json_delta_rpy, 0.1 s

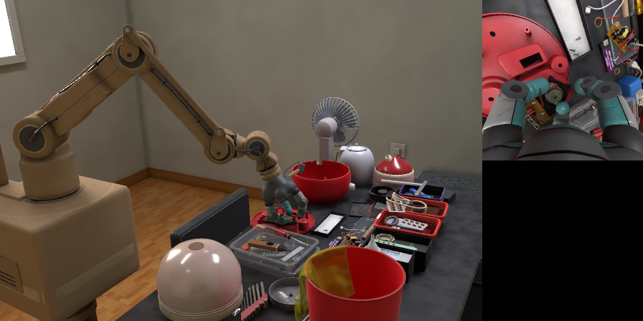R 345 -611 65, 13 -36 -92, -81 -57 11, 42, tips 0 -33 119, 27 16 119, -25 14 117. Camera -758 -1199 665, 78 53 -33, 54 -84 -5

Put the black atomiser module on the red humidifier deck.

{"arm": {"grip": 0.37}}
